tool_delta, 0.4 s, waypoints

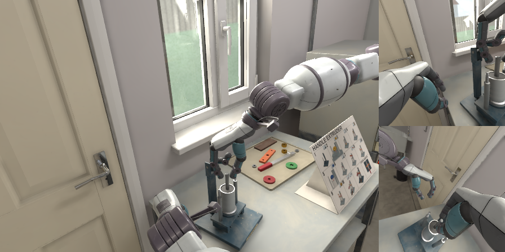R 71 462 629, -4 100 -8, -99 -3 15, 5, tips 21 40 153, 24 77 155, 9 54 92. L -79 547 551, 16 88 45, 56 30 -77, 20, tips 22 -38 153, 30 -78 154, 6 -78 155. Base. Camera 663, -4 42 91, 100 9 0

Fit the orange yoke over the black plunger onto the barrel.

R472487479499499504498t500503500i500498500m500500500 L500500500t500500499i500499500m499500500 B500500500
